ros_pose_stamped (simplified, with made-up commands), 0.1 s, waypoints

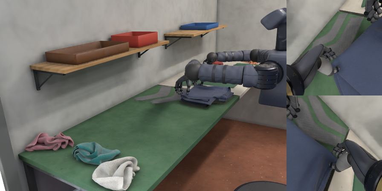R 647 -235 66, -5 -1 -100, 99 14 -5, 32, tips 14 23 124, 21 70 125, 4 70 125, -12 71 121, -28 72 109. L 639 -25 65, -6 1 -100, -99 14 6, 31, tips 15 -24 124, 21 -70 125, 4 -70 125, -12 -70 122, -28 -72 109. Base. Camera -244 1494 647, 60 -73 -32, -78 -62 -5
right_pose: {position: {x: 0.6474, y: -0.2348, z: 0.0656}, orientation: {x: -0.655, y: -0.755, z: 0.022, w: 0.016}}
right_gripper: {position: 0.0319}
right_thumb: {thumb_x: 0.0139, thumb_y: 0.0230, thumb_z: 0.1240}
right_index: {index_x: 0.0211, index_y: 0.0700, index_z: 0.1254}
right_middle: {middle_x: 0.0039, middle_y: 0.0700, middle_z: 0.1250}
right_ring: {ring_x: -0.0124, ring_y: 0.0707, ring_z: 0.1214}
right_little: {little_x: -0.0277, little_y: 0.0724, little_z: 0.1094}
left_pose: {position: {x: 0.6390, y: -0.0247, z: 0.0653}, orientation: {x: 0.655, y: -0.755, z: -0.023, w: 0.019}}
left_gripper: {position: 0.0310}
left_thumb: {thumb_x: 0.0148, thumb_y: -0.0239, thumb_z: 0.1240}
left_index: {index_x: 0.0210, index_y: -0.0699, index_z: 0.1254}
left_middle: {middle_x: 0.0040, middle_y: -0.0698, middle_z: 0.1250}
left_ring: {ring_x: -0.0125, ring_y: -0.0704, ring_z: 0.1217}
left_little: {little_x: -0.0278, little_y: -0.0724, little_z: 0.1091}
base: {forward: 0.0000, left: 0.0000, turn_left: 0.000}

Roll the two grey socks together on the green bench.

right_pose: {position: {x: 0.6509, y: -0.2340, z: 0.0668}, orientation: {x: -0.658, y: -0.753, z: 0.018, w: 0.016}}
right_gripper: {position: 0.0390}
right_thumb: {thumb_x: 0.0149, thumb_y: 0.0190, thumb_z: 0.1239}
right_index: {index_x: 0.0211, index_y: 0.0750, index_z: 0.1253}
right_middle: {middle_x: 0.0039, middle_y: 0.0750, middle_z: 0.1250}
right_ring: {ring_x: -0.0124, ring_y: 0.0757, ring_z: 0.1214}
right_little: {little_x: -0.0277, little_y: 0.0774, little_z: 0.1094}
left_pose: {position: {x: 0.6420, y: -0.0246, z: 0.0658}, orientation: {x: 0.656, y: -0.754, z: -0.018, w: 0.014}}
left_gripper: {position: 0.0385}
left_thumb: {thumb_x: 0.0148, thumb_y: -0.0189, thumb_z: 0.1240}
left_index: {index_x: 0.0210, index_y: -0.0749, index_z: 0.1254}
left_middle: {middle_x: 0.0040, middle_y: -0.0748, middle_z: 0.1250}
left_ring: {ring_x: -0.0125, ring_y: -0.0754, ring_z: 0.1217}
left_little: {little_x: -0.0278, little_y: -0.0774, little_z: 0.1091}
base: {forward: 0.0001, left: 0.0001, turn_left: 0.000}
